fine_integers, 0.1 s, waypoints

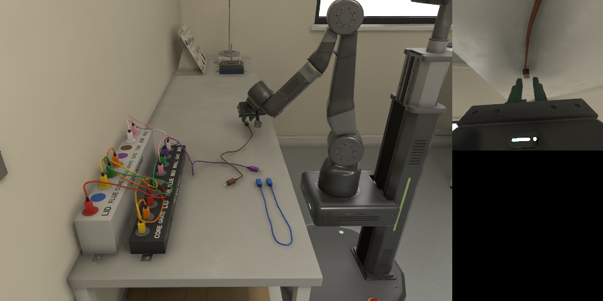R 392 -249 36, 15 -69 -71, 98 22 0, 22. Base. Camera 494 1053 567, -1 -89 -46, -100 1 0
39166,-24894,3642,15336,19188,-6387,2180,0,0,0

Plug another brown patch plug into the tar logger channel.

39390,-25429,1778,15310,19176,-6382,2180,-20,4,0
